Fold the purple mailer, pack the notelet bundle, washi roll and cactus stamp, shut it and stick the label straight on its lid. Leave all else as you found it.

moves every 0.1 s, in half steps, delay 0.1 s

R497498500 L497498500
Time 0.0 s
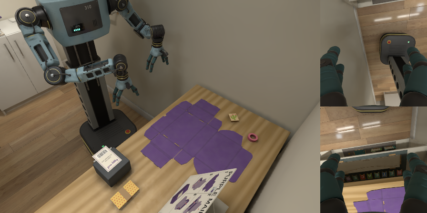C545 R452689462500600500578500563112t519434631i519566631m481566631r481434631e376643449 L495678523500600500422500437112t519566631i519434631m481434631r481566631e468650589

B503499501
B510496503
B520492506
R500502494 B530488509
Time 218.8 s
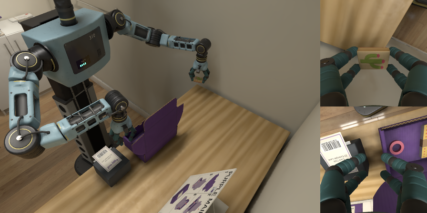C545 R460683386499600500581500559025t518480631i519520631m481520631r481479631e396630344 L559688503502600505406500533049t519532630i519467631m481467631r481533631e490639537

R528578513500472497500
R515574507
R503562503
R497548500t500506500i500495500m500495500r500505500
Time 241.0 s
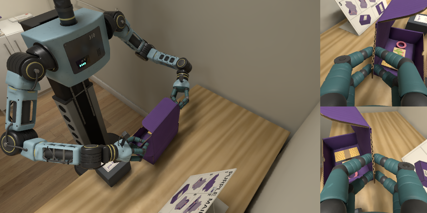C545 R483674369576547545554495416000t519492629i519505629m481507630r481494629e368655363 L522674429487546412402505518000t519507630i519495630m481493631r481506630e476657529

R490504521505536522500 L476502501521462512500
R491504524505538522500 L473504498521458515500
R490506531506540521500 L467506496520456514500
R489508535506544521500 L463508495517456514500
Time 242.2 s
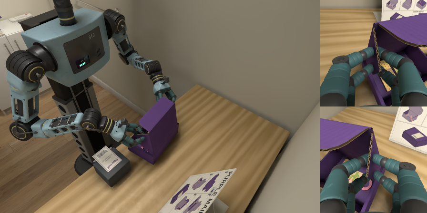C545 R479676380585552493485513402000t519492629i519504627m481506629r481493631e359665388 L510675428540551424416487447000t519507630i519494629m481494630r481507632e450665532

R498518530499540483500 L471520488487460494500
R497520529498536480500 L471522491485464493500
R494524526495528478500 L473526495483474489500
R489528522491516477500i500482491r500530478 L473530501483484483500
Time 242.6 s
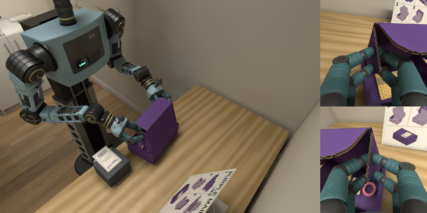C545 R478677383587541473465515408000t519491629i519504627m481506629r481493631e357666411 L507677427559541431429485431000t519507630i519495629m481494630r481507632e429667524

R486532520485506474500 L475534505484494476500
R485536518482500475500 L475538508483500473500
R483538517481494473500 L478540508485504471500
R484540516479492475500 L479542509485508471500
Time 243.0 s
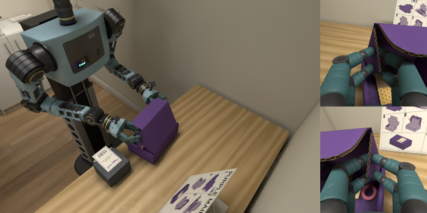C545 R475681386591524466462512408000t519491629i519504627m481506629r481493631e353662425 L503680429568523430431488429000t519507630i519495629m481494630r481507632e416663523

R487540512478490476500 L482542509488510471500
R488538511477488478500 L484542507490512471500
R491534508479488482500i500483492r500530477 L488538505495512475500
R494530508482488487500 L492532504497510479500
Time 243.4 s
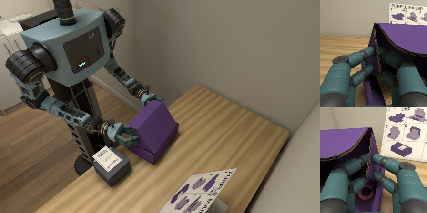C545 R473686387595505468468505405000t519492629i519504627m481506629r481493631e352660430 L501685431567504426426495433000t519507630i519495629m481494630r481507632e414662525

R498522506487492494500 L494526500500508487500
L495518496
hold
hold
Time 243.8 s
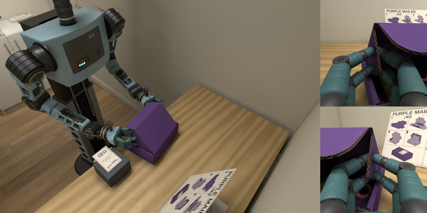C545 R471688387596496471471500404000t519492629i519505627m481506629r481493631e353660429 L500688432564495424424500435000t519507630i519495629m481494630r481507632e416663526

R505506504i500482492r500531476
hold
Rt500509496i500489496m500483490r500521487 Lt500479488i500529482m500529480r500469478
Rt500501499i500498499m500497498r500504498
R505504507t500498500i500502500m500502500r500498500
R506502505t500498500m500502500r500498500
R502498507 Li500529481m500530479r500468477
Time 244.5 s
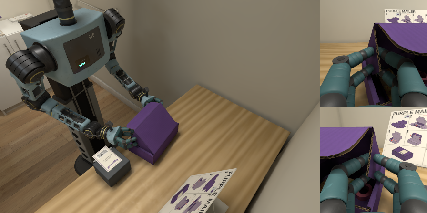C545 R471688388596497471471499404000t519491629i519507628m481508630r481491631e353660429 L500688432564495424424500436000t519507630i519495629m481494630r481507632e417663526

R492496509t500501500
R477498518t500491501i500509501m500512501r500488500
R454498527t500477501i500526501m500528500r500476500e467470527
R436498527503500505500t500475501i500534500m500534499r500475500e450456531
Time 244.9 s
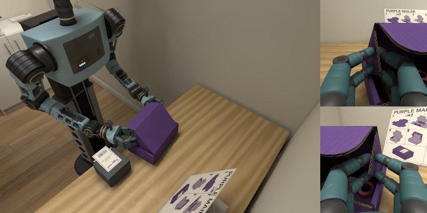C545 R470688389596499472472499404007t519489629i519512629m481511630r481488631e352659429 L500688432564496424423500436000t519507630i519495629m481494630r481507632e417663526

R427496512509504523500i500525500m500524499r500482500
R429494488514502543500t499492501i500509501m500508500
R440492457518492560500i500499501m500499501
R453488437517476561500
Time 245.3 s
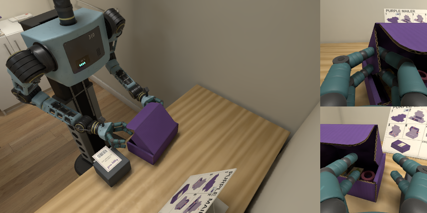C545 R459688392595510471471500404061t519464631i519541630m481541630r481464631e342652432 L500688432564496423423501436000t519507630i519495628m481494630r481507632e417663526

R474482428512456554500e440450180
R492478428505440544500e494406153
R507474438500436537500m500499500e544372184
R519470453496442533500e575360247
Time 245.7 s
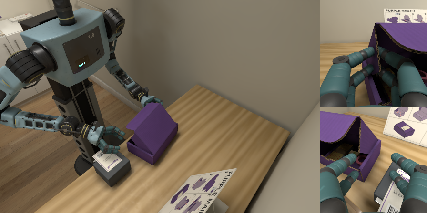C545 R453686382591540491490501401059t518463631i519538631m481538631r481463631e329645388 L500688431564496423423501436000t519508630i519495628m481494630r481507632e417663526

R526466469491450532500e594360307
R528466479490456531500
R528464476487462534500
R527460471484464534500 Lt499478487i500528482r500469477
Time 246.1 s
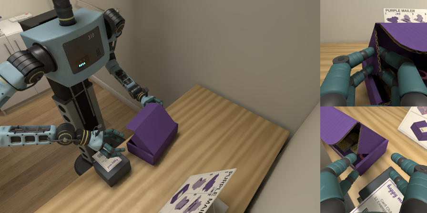C545 R456682378582555517521499402059t518463631i519538631m481538631r481463631e342624352 L500688431564496423423501436000t519508630i519495628m481494630r481507631e417663526

R529454475483462536500
R532446487485456540500
R534440500485450545500
R537438512483446551500 Lt500478487i500528483
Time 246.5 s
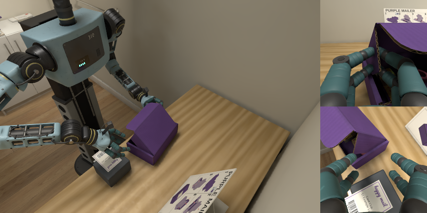C545 R460676373565572525540496409059t518463631i519538631m481538631r481463631e352618344 L500688431564496423423501436000t519508630i519495628m481494630r481507631e417663526

R538444527476444556500
R543452549471446559500
R551458569466448563500e730532519
R558462586461452562500e738490531
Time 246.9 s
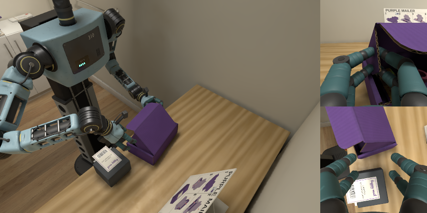C545 R465667376532589531566502425059t518463631i519538631m481538631r481463631e374633344 L500688431564496423423501436000t519508630i519495628m481494630r481507631e416663526

R564468595461456559500e727454544
R560476593464466546500e690432550
R554486585474476531500e642432549
R545502574484486516500e597440540
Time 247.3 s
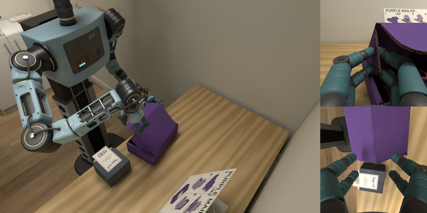C545 R473663390495599516580514442059t518463631i519538631m481538631r481463631e410629349 L500688431564496423423501436000t519508630i519496628m481494630r481507631e416663526

R537524568e565456531
R527540554e541482526
R517552538e520504520
R506552524e504516511 Lt500488494i500514492m500516491r500483490
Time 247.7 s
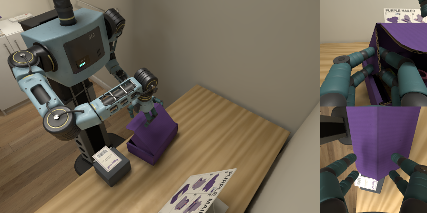C545 R480665401486599508583516446059t518463631i519538631m481538631r481463631e424621355 L500688431564496423423501436000t519508630i519496628m481494630r481507631e417663526

R498548514 Lt500499500i500499500m500499500r500499500
R494538508500502494500 L500506500t500502500i500498500m500498500r500502500
R492526506496502492500 L500504500t500504500i500496501m500496500r500504500
R490516505496500492500 L497500503i500497500
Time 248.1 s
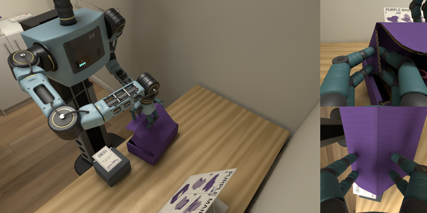C545 R480673404487599508583515446059t518463631i519538631m481538631r481463631e425623357 L500688431564497423423500436000t519510631i519494629m481492631r481509632e417663526

R493506505497500495500 L491498508
L477498518t500510500i500488501m500488500r500513499
Rt501499499 L461498530t500520500i500477502m500478500r500522499
L453498544502500501500
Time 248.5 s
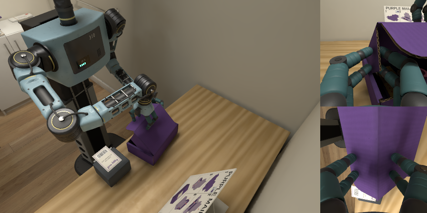C545 R480674405491599506583511445059t518463631i519538631m481538631r481463631e423624356 L499688432564498423423500436009t519515631i519489629m481487631r481514632e416662527

L452496554506498505500t500511500i500485501m500487500
Rm500499500 L467496564521496518500m500494500
L492494569543494536500
L519488571554506545500
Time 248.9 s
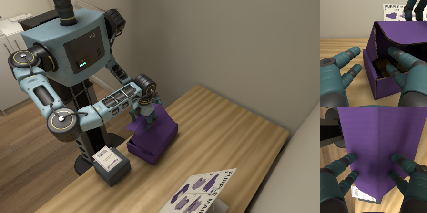C545 R480675405491599506583511445060t519462631i519538631m481538631r481463631e423624356 L492688440564504424424500436047t519532631i519469631m481468631r481532631e410656534

L541480563550528540500
Ri500499501m500498500 L555474546541550529500e758424657
L560474525536566520500e804382620
L554476504534576513500e816336562
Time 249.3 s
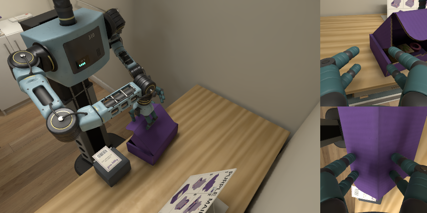C545 R480674405491599506583511445060t519462631i519538631m481538631r481463631e423624356 L497687450551537423417499445049t519533631i519468631m481467631r481533631e430647556

Ri500498500 L546480495532570506500e772326509
L544490498533556499500e695354479
L543494505531542495500e614410470
R494500500 L536496504528538495500
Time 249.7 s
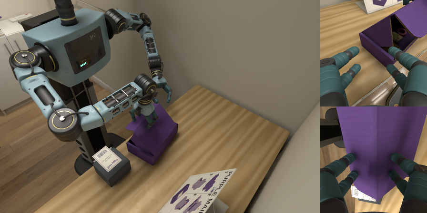C545 R480675405490599506583511445059t519462631i519537632m481537631r481462631e423624356 L503685449516554417402501481049t519533631i519467631m481467631r481533631e474625562

Rr500501499 L525496495525540495500
Ri500499499 L523496482528550498500
L533500470542570494500
L541502464553586493500
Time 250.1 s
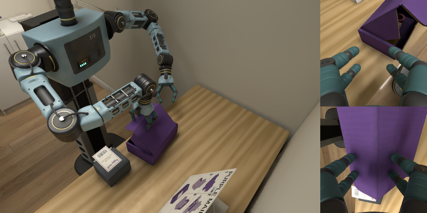C545 R480675405491599506583511445059t519462631i519537631m481537631r481462631e423625356 L509685449501566425400505503049t519533631i519467631m481467631r481533631e482622558

Rr500500501 L539502463553586493500
L525508464542568494500
Ri500500501 L499522455528542495500
L476538448
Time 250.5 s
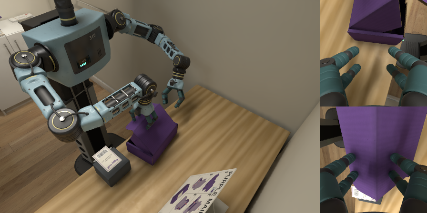C545 R480675405490599506583511445059t519462631i519537631m481537631r481462631e423625356 L515686445475583450412502547049t519533631i519467631m481467631r481533631e491636539

L467548449
Ri500501500m500500501 L472550458
L482542475
L489534488
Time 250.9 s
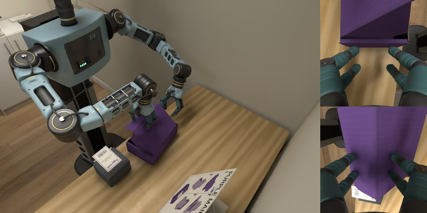C545 R480675405491599506583511445060t519462631i519537631m481537631r481462631e423625356 L511693437472587458417500555049t519533631i519467631m481467631r481533631e493641529

L494522495
Rm500500499 L496514499
Rr500500499 L497506500
hold
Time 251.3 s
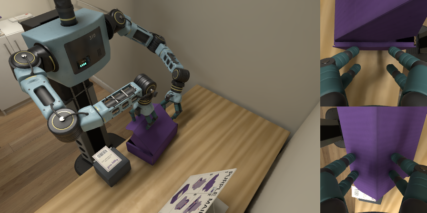C545 R480675405490599506583511445060t519462631i519538631m481537632r481462631e423625356 L510698435473587458416500555049t519533631i519467631m481467631r481533631e492643527

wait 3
R497500497i500499500
Li500499500
hold
hold
L496492499t499501500
Rr500500501 L494486498
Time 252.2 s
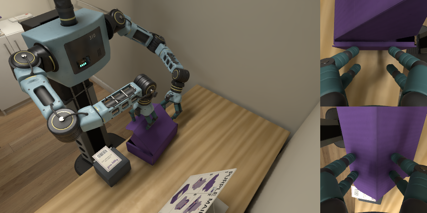C545 R480675405491599506583511445060t519462631i519538631m481538631r481462631e423625356 L510698435473586458416500555049t519533631i519467631m481467631r481533631e492643527

L492484494
R496502499500500497500 L491488492
R491508498495500490500 L491496492
R488516495489498483500 L492504494t501500500
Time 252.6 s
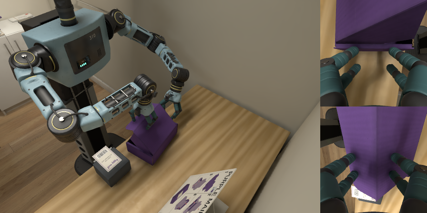C545 R480675405491599506583511445060t519462631i519538631m481538631r481462631e423625356 L509696435473587458416500555051t518534631i519467631m481467631r481533631e493643527

R488526495482498475500 L495510496
R490532497480498470500r500501500 L497512497
R494534498482500472500t499501501
R500534497487500476500m500500501 L497510497
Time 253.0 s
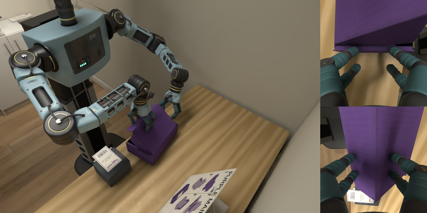C545 R479678404502600498584497446060t519462631i519538631m481538631r481462631e420626354 L509697434473587458416500555051t519534631i519467631m481467631r481533631e492643527

R505532494490500481500 Li500501500
R506532492492500485500 Lt499500501
R508530491493500489500 Lt499499501i500501501
R506526492494500492500m500499500 L497508500
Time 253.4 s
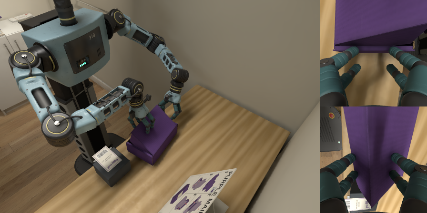C545 R479683404514599491583483446060t518462631i519538631m481538632r481462631e418628353 L509697434472586457416500555051t519534631i519467631m481467631r481533631e492643526

R504524495493500489500r500502500
R498524499492500488500r500502499
R492526504490500484500e494506500
R486524507490500484500t501502499m500499499
